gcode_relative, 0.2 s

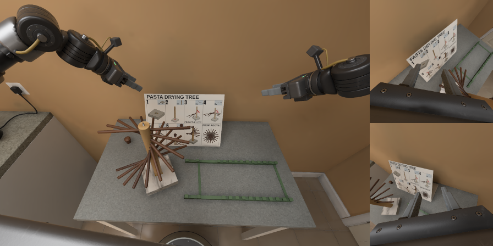R 609 -231 429, 59 49 -64, 64 -77 0, 51. L 603 273 412, 45 -44 -78, -75 -66 -6, 53. Base. Head 8 48. Camera 126 12 747, 66 9 -74, 14 -99 0

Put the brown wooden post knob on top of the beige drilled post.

T2 G91 G1 X-3.4 Y19.7 Z-44.9 A4.8 B2.8 C-4.1 S56.5
